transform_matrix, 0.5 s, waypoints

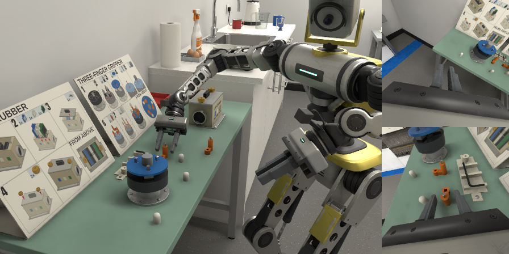R 484 -241 34, 52 62 -58, 77 -64 0, 43. L 471 285 205, 75 -32 -58, -39 -92 0, 13. Base. Camera 908 828 603, -40 -83 -39, -90 43 1
right matrix: 0.369 0.768 0.524 0.484 0.448 -0.641 0.624 -0.241 0.814 0.004 -0.580 0.034; gripper: 0.043
left matrix: 0.531 -0.391 0.752 0.471 -0.223 -0.921 -0.321 0.285 0.817 0.002 -0.576 0.205; gripper: 0.013
base: 0.000 0.000 0.000

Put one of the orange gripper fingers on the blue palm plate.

right matrix: 0.369 0.767 0.524 0.484 0.448 -0.641 0.623 -0.242 0.814 0.005 -0.580 0.034; gripper: 0.000
